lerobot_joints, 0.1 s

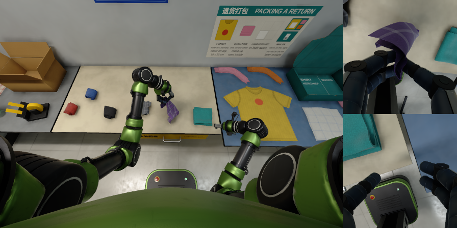R joints 33 -14 119 48 -102 78, 402 -311 891, 28 0 -96, -26 -96 -8, 55, tips 0 -36 145, 12 36 147, -12 36 147. L joints -11 16 103 45 -98 123, 543 30 995, 2 -13 -99, 10 -99 13, 0, tips 0 6 144, 12 -6 145, -12 -7 143. Torso joints 678. Base. Head 0 62. Camera 97 -1 1665, 47 0 -88, 0 -100 0
{"right_j1.pos": 33.4, "right_j2.pos": -13.8, "right_j3.pos": 119.0, "right_j4.pos": 47.9, "right_j5.pos": -101.8, "right_j6.pos": 78.2, "right_grip.pos": 44, "right_thumb_x.pos": 0.0, "right_thumb_y.pos": -36.4, "right_thumb_z.pos": 145.1, "right_index_x.pos": 11.5, "right_index_y.pos": 35.9, "right_index_z.pos": 147.0, "right_middle_x.pos": -11.5, "right_middle_y.pos": 35.9, "right_middle_z.pos": 146.7, "left_j1.pos": -11.5, "left_j2.pos": 16.5, "left_j3.pos": 103.0, "left_j4.pos": 45.4, "left_j5.pos": -97.9, "left_j6.pos": 122.7, "left_grip.pos": 0, "left_thumb_x.pos": 0.0, "left_thumb_y.pos": 5.7, "left_thumb_z.pos": 143.5, "left_index_x.pos": 11.5, "left_index_y.pos": -6.2, "left_index_z.pos": 144.6, "left_middle_x.pos": -11.5, "left_middle_y.pos": -6.8, "left_middle_z.pos": 143.2, "t1.pos": 678.1, "forward.pos": 0.0, "left.pos": 0.0, "turn_left.pos": 0.0, "pan.pos": 0.0, "tilt.pos": 62.1}

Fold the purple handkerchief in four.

{"right_j1.pos": 33.4, "right_j2.pos": -13.7, "right_j3.pos": 119.0, "right_j4.pos": 47.9, "right_j5.pos": -101.8, "right_j6.pos": 78.2, "right_grip.pos": 44, "right_thumb_x.pos": 0.0, "right_thumb_y.pos": -36.2, "right_thumb_z.pos": 145.1, "right_index_x.pos": 11.5, "right_index_y.pos": 35.8, "right_index_z.pos": 147.0, "right_middle_x.pos": -11.5, "right_middle_y.pos": 35.5, "right_middle_z.pos": 146.7, "left_j1.pos": -9.0, "left_j2.pos": 15.2, "left_j3.pos": 101.0, "left_j4.pos": 48.4, "left_j5.pos": -97.3, "left_j6.pos": 118.2, "left_grip.pos": 0, "left_thumb_x.pos": 0.0, "left_thumb_y.pos": -0.1, "left_thumb_z.pos": 140.7, "left_index_x.pos": 11.5, "left_index_y.pos": 0.5, "left_index_z.pos": 141.0, "left_middle_x.pos": -11.5, "left_middle_y.pos": 1.4, "left_middle_z.pos": 139.5, "t1.pos": 678.1, "forward.pos": -0.1, "left.pos": 0.1, "turn_left.pos": 0.0, "pan.pos": 0.2, "tilt.pos": 62.1}
